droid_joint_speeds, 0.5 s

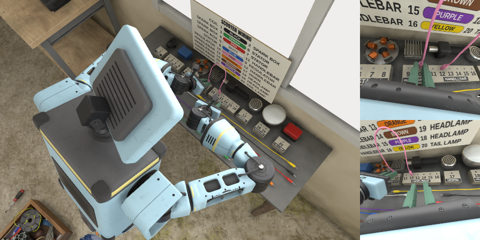R joints 101 33 -98 122 25 -78 88, 521 -73 129, 75 15 -65, 20 -98 0, 18. L joints 95 26 -97 98 22 -63 81, 607 61 66, 75 -14 -65, -19 -98 -1, 10. Torso joints 449. Base. Camera 85 -416 1189, 23 35 -91, 70 -71 -10

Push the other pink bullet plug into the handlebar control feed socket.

[0.00, 0.00, 0.00, 0.00, 0.00, 0.00, 0.00, 0.84, -0.01, -0.02, -0.05, -0.04, -0.04, 0.03, 0.05, 1.00, 0.001, 0.000, 0.000, 0.000]
